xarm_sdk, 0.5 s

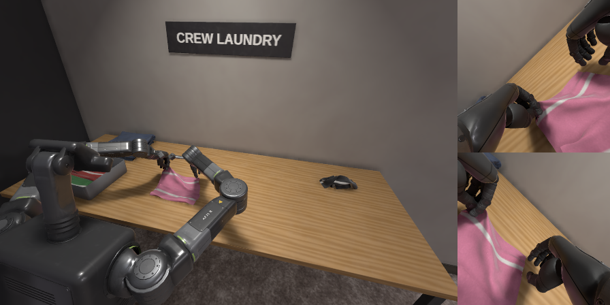R 679 -71 75, 8 2 -100, 97 21 8, 19, tips 12 29 123, 24 64 127, 3 63 126, -12 63 122, -28 65 109. L 668 109 83, 10 -1 -99, -98 14 -11, 0, tips 17 -59 117, 26 -47 123, 4 -50 123, -13 -48 122, -28 -49 109. Base. Camera -155 -466 733, 84 22 -50, 27 -96 2
right.set_servo_cartesian([679.2, -71.0, 74.8, 175.5, -0.1, 102.2])
right.set_gripper_position(167)
right.move_thumb(11.7, 29.3, 123.2)
right.move_index(23.9, 63.8, 126.5)
right.move_middle(3.4, 62.6, 126.2)
right.move_ring(-12.4, 63.0, 121.7)
right.move_little(-27.9, 65.0, 109.5)
left.set_servo_cartesian([667.6, 109.3, 82.7, -173.9, 0.1, -98.0])
left.set_gripper_position(0)
left.move_thumb(17.3, -58.8, 116.7)
left.move_index(25.7, -46.7, 122.9)
left.move_middle(4.3, -49.7, 123.1)
left.move_ring(-12.9, -47.7, 122.0)
left.move_little(-27.9, -49.4, 109.4)
base.move(0.0, 0.0, 0.0)

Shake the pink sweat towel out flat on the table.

right.set_servo_cartesian([696.7, -54.8, 55.2, 177.7, 0.1, 107.0])
right.set_gripper_position(276)
right.move_thumb(14.3, 22.6, 124.3)
right.move_index(21.9, 70.2, 125.8)
right.move_middle(3.6, 69.5, 125.4)
right.move_ring(-12.4, 70.1, 121.7)
right.move_little(-27.9, 72.2, 109.5)
left.set_servo_cartesian([667.6, 109.2, 82.6, -173.9, 0.1, -98.0])
left.set_gripper_position(1)
left.move_thumb(19.3, -70.6, 108.9)
left.move_index(19.9, -37.0, 117.9)
left.move_middle(4.7, -44.5, 120.2)
left.move_ring(-12.9, -47.6, 122.0)
left.move_little(-27.8, -49.4, 109.4)
base.move(0.0, -0.1, 0.0)
